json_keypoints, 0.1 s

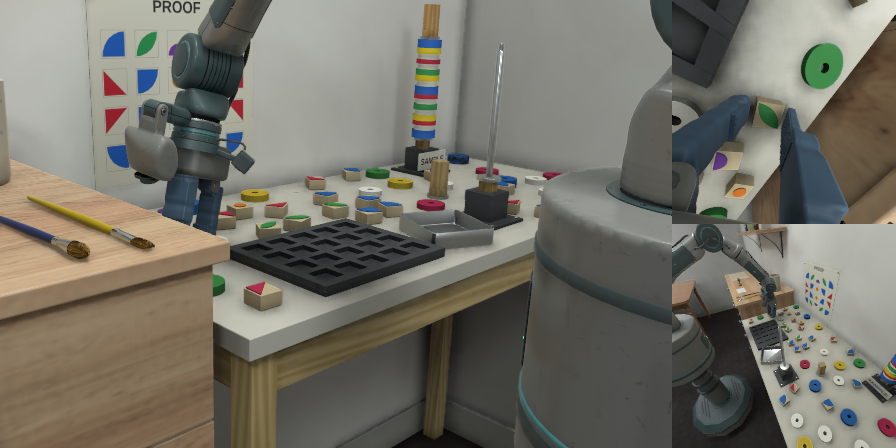R 653 59 30, -5 29 -96, -16 94 29, 42. Base. Camera -76 704 348, 56 -78 -28, -80 -60 4
{"arm": {"points": [658.9, 25.0, 145.2, 657.9, 29.7, 21.3, 647.9, 88.6, 39.4]}, "base": [0.0, 0.0, 0.000]}

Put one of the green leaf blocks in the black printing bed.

{"arm": {"points": [658.7, 24.8, 144.8, 654.5, 48.5, 26.7, 651.1, 69.7, 33.2]}}
